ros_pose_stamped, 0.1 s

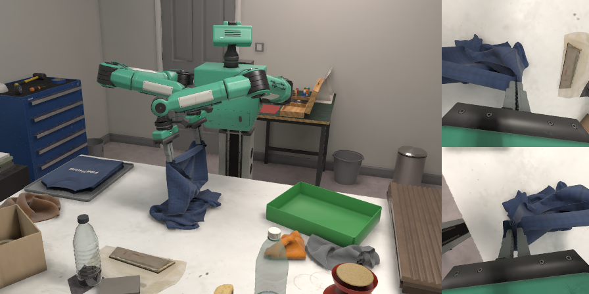R 399 -55 1079, 4 19 -98, 98 -22 -1, 8. L 619 -103 1077, 4 17 -99, 98 -21 0, 2. Base. Camera 2008 465 1687, -91 -24 -35, -26 97 2
right_pose: {position: {x: 0.3995, y: -0.0548, z: 1.0785}, orientation: {x: -0.777, y: -0.622, z: -0.075, w: 0.064}}
right_gripper: {position: 0.0078}
left_pose: {position: {x: 0.6192, y: -0.1026, z: 1.0766}, orientation: {x: -0.775, y: -0.626, z: -0.066, w: 0.053}}
left_gripper: {position: 0.0024}
base: {forward: 0.0000, left: 0.0000, turn_left: 0.000}

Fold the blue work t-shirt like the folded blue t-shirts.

right_pose: {position: {x: 0.3942, y: -0.0802, z: 1.1017}, orientation: {x: -0.776, y: -0.622, z: -0.080, w: 0.069}}
right_gripper: {position: 0.0038}
left_pose: {position: {x: 0.6140, y: -0.1280, z: 1.1006}, orientation: {x: -0.775, y: -0.626, z: -0.071, w: 0.058}}
left_gripper: {position: 0.0014}
